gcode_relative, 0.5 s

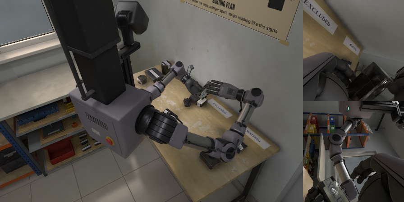R 540 -222 289, 40 81 -43, -64 58 51, 68, tips 15 5 124, 24 89 125, 5 89 125, -15 89 122, -37 89 109. L 552 -153 249, -59 -77 25, -33 51 79, 40, tips 15 -19 124, 23 -74 126, 5 -74 125, -13 -73 122, -33 -68 109. Base. Camera -383 -558 1075, 56 50 -66, 60 -80 -9

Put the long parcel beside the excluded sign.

T1 G91 G1 X22.5 Y24.4 Z-6.3 A8.0 B20.3 C-3.2 S68.6
T2 G91 G1 X0.0 Y0.0 Z0.0 A0.0 B0.0 C0.0 S25.4
